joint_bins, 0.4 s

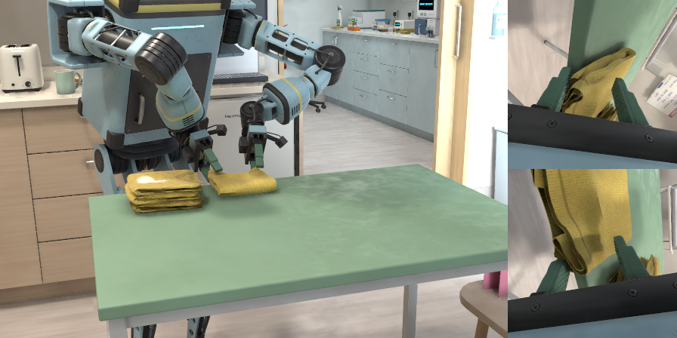R joints 105 -7 -141 121 -154 104 74, 374 -48 21, 84 -7 -54, 52 -21 83, 55. L joints 87 38 -117 124 -14 -58 11, 416 58 21, 68 -47 -56, 53 -21 82, 55. Torso joints 453. Base. Camera 1691 -952 469, -76 59 -26, 62 78 -2

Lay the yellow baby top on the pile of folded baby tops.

129 128 129 129 129 129 128 128 128 130 128 131 128 127 127 127 128 128 128 128
